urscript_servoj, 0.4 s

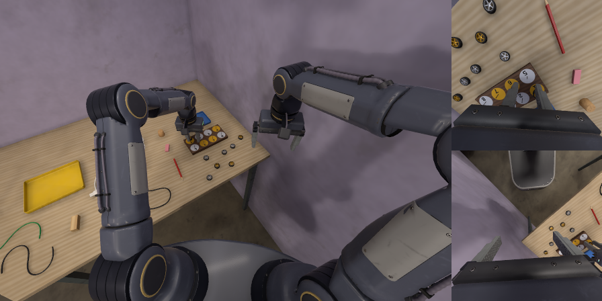R joints -27 23 -3 95 -18 72 31, 434 -100 274, 0 0 -100, 0 100 0, 110. L joints 0 55 -3 70 -20 56 10, 598 216 72, 1 -2 -100, 0 100 -2, 35. Torso joints 534. Camera 47 9 739, 60 6 -80, 11 -99 0
servoj([-0.4625, 0.4009, -0.0475, 1.6538, -0.3174, 1.2499, 0.5432]) # right
rq_move(0) # right
servoj([-0.0016, 0.9568, -0.0488, 1.2201, -0.3556, 0.9692, 0.1776]) # left
rq_move(174) # left
set_torso([0.534])

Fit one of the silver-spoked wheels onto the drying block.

servoj([-0.4627, 0.4016, -0.0474, 1.6512, -0.3171, 1.2516, 0.5428]) # right
servoj([-0.1200, 0.9166, -0.0571, 1.4444, -0.4078, 0.8495, 0.3686]) # left
